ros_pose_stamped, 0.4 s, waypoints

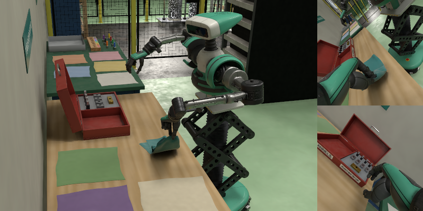R 417 -292 199, 24 3 -97, 96 17 24, 36, tips 15 21 124, 24 72 125, 6 73 125, -10 40 66, -21 39 60. L 380 405 122, 0 -1 -100, 0 100 -1, 0, tips 14 -40 125, 24 -49 125, 7 -51 126, -10 -43 56, -22 -42 51. Base. Camera 859 1841 951, -25 -88 -41, -96 26 2
right_pose: {position: {x: 0.4174, y: -0.2919, z: 0.1988}, orientation: {x: 0.639, y: 0.760, z: 0.091, w: 0.081}}
right_gripper: {position: 0.0360}
right_thumb: {thumb_x: 0.0149, thumb_y: 0.0214, thumb_z: 0.1242}
right_index: {index_x: 0.0240, index_y: 0.0721, index_z: 0.1254}
right_middle: {middle_x: 0.0060, middle_y: 0.0726, middle_z: 0.1252}
right_ring: {ring_x: -0.0098, ring_y: 0.0399, ring_z: 0.0662}
right_little: {little_x: -0.0214, little_y: 0.0388, little_z: 0.0596}
left_pose: {position: {x: 0.3804, y: 0.4051, z: 0.1218}, orientation: {x: -0.002, y: -1.000, z: 0.003, w: 0.001}}
left_gripper: {position: 0.0000}
left_thumb: {thumb_x: 0.0137, thumb_y: -0.0405, thumb_z: 0.1248}
left_index: {index_x: 0.0239, index_y: -0.0490, index_z: 0.1254}
left_middle: {middle_x: 0.0066, middle_y: -0.0511, middle_z: 0.1259}
left_ring: {ring_x: -0.0101, ring_y: -0.0426, ring_z: 0.0557}
left_little: {little_x: -0.0219, little_y: -0.0417, little_z: 0.0508}
base: {forward: 0.0000, left: 0.0000, turn_left: 0.000}

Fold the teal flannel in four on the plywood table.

right_pose: {position: {x: 0.4176, y: -0.2919, z: 0.1988}, orientation: {x: 0.639, y: 0.760, z: 0.091, w: 0.081}}
right_gripper: {position: 0.0358}
right_thumb: {thumb_x: 0.0150, thumb_y: 0.0212, thumb_z: 0.1243}
right_index: {index_x: 0.0240, index_y: 0.0724, index_z: 0.1254}
right_ring: {ring_x: -0.0099, ring_y: 0.0400, ring_z: 0.0656}
right_little: {little_x: -0.0208, little_y: 0.0386, little_z: 0.0592}
left_pose: {position: {x: 0.3811, y: 0.4096, z: 0.1178}, orientation: {x: -0.002, y: -1.000, z: 0.025, w: -0.002}}
left_thumb: {thumb_x: 0.0198, thumb_y: -0.0776, thumb_z: 0.1052}
left_index: {index_x: 0.0177, index_y: -0.0324, index_z: 0.1168}
left_middle: {middle_x: 0.0040, middle_y: -0.0326, middle_z: 0.1150}
left_ring: {ring_x: -0.0106, ring_y: -0.0422, ring_z: 0.0560}
left_little: {little_x: -0.0215, little_y: -0.0417, little_z: 0.0508}
